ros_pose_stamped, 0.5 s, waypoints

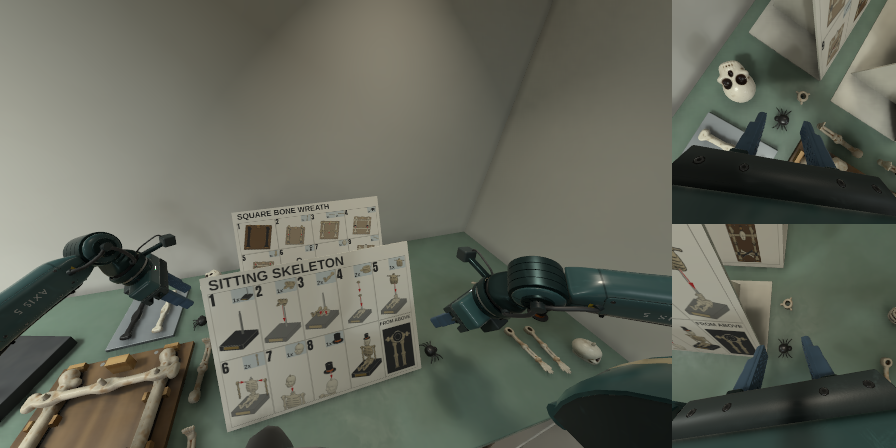R 347 -328 137, 42 12 -90, 30 -95 1, 48. L 571 252 111, 14 -40 -90, -94 -34 1, 48. Base. Camera 116 -23 570, 81 -21 -55, -25 -97 0
right_pose: {position: {x: 0.3467, y: -0.3285, z: 0.1370}, orientation: {x: -0.964, y: -0.149, z: -0.220, w: 0.026}}
right_gripper: {position: 0.0483}
left_pose: {position: {x: 0.5709, y: 0.2523, z: 0.1114}, orientation: {x: 0.801, y: -0.558, z: 0.178, w: 0.127}}
left_gripper: {position: 0.0483}
base: {forward: 0.0000, left: 0.0000, turn_left: 0.000}

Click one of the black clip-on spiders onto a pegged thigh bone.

right_pose: {position: {x: 0.3465, y: -0.3279, z: 0.1373}, orientation: {x: -0.964, y: -0.149, z: -0.220, w: 0.026}}
left_pose: {position: {x: 0.5705, y: 0.2530, z: 0.1116}, orientation: {x: 0.800, y: -0.558, z: 0.178, w: 0.128}}
base: {forward: 0.0030, left: -0.0059, turn_left: 0.000}
